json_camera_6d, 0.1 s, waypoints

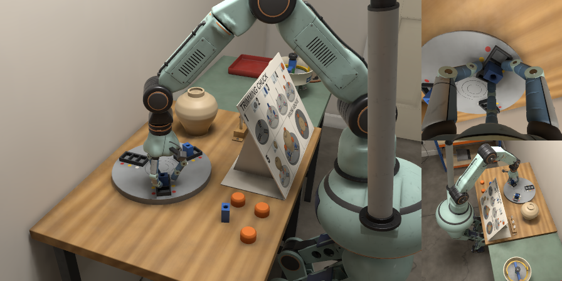R -130 100 1183, 0 85 53, -98 10 -16, 41, tips 0 -28 146, 25 14 146, -25 14 146. Base. Camera 766, 0 -85 -53
{"arm": {"position": [-0.130, 0.100, 1.183], "rotation": [0.186, 0.518, -0.835, -0.982, 0.095, -0.160], "gripper": 0.041, "thumb": [0.000, -0.028, 0.146], "index": [0.025, 0.014, 0.146], "middle": [-0.025, 0.014, 0.146]}, "base": [0.000, 0.000, 0.000]}

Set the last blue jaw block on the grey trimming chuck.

{"arm": {"position": [-0.130, 0.092, 1.178], "rotation": [0.182, 0.515, -0.838, -0.983, 0.093, -0.156], "gripper": 0.042, "thumb": [0.000, -0.029, 0.146], "index": [0.025, 0.015, 0.146], "middle": [-0.026, 0.015, 0.146]}, "base": [-0.001, 0.000, 0.000]}
